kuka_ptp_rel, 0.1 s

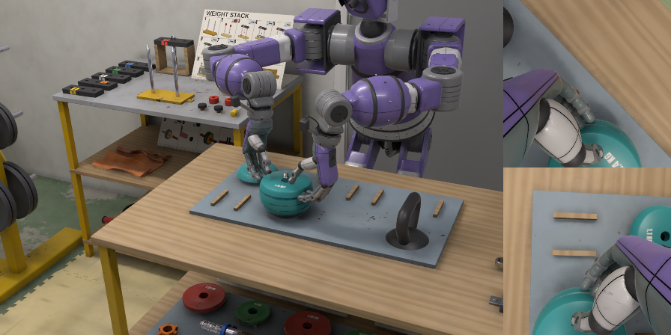R joints 118 42 -84 98 -98 84 -2, 584 -121 105, 46 57 -68, -30 -62 -72, 28, tips 15 24 124, 21 69 125, 4 67 124, -13 67 121. L joints 122 18 -90 65 94 -80 127, 628 -6 106, -4 -73 -68, -18 -66 73, 29, tips 15 -24 124, 21 -69 125, 4 -68 125, -12 -69 121. Torso joints 364. Base. Camera 1889 553 831, -79 -43 -43, -46 89 -4

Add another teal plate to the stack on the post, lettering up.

R: PTP_REL {A1 -0.04, A2 0.36, A3 0.03, A4 0.25, A5 0.02, A6 -0.01, A7 -0.11}
R: GRIP(33.8)
R: SET_thumb({thumb_x 0.0, thumb_y -3.9, thumb_z 0.0})
R: SET_index({index_x 0.0, index_y 3.9, index_z 0.0})
R: SET_middle({middle_x 0.0, middle_y 4.9, middle_z 0.5})
R: SET_ring({ring_x 0.0, ring_y 3.4, ring_z 1.0})
L: PTP_REL {A1 0.02, A2 0.17, A3 0.07, A4 -0.15, A5 0.04, A6 -0.10, A7 -0.33}
L: GRIP(33.8)
L: SET_thumb({thumb_x 0.0, thumb_y 3.9, thumb_z 0.0})
L: SET_index({index_x 0.0, index_y -3.9, index_z 0.0})
L: SET_middle({middle_x -0.5, middle_y -4.9, middle_z 0.5})
L: SET_ring({ring_x -0.4, ring_y -3.8, ring_z 0.8})
